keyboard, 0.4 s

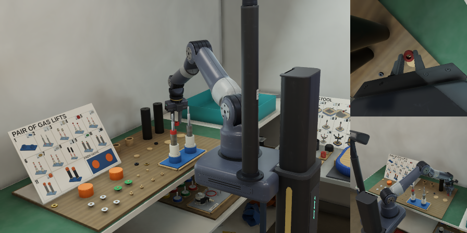R -33 687 2000, -6 99 13, 91 0 41, 27. Base. Camera 1589, -2 31 95, 100 6 0

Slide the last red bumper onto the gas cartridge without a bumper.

> d4 r107 s20 x27
